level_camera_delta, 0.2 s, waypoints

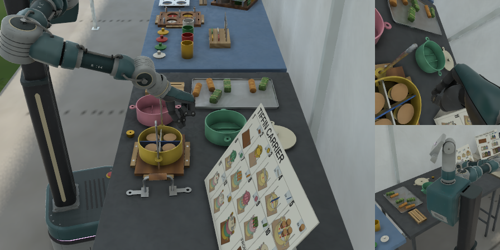R -25 739 1058, 14 97 -21, 82 1 57, 0, tips 14 38 124, 18 49 125, 6 43 70, -10 41 62, -21 40 56. Base. Camera 867, -1 58 82, 100 1 0

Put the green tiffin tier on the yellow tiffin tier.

R534495514506516504500t501505499i500502500m500500501r500500501l501500501 B500500500
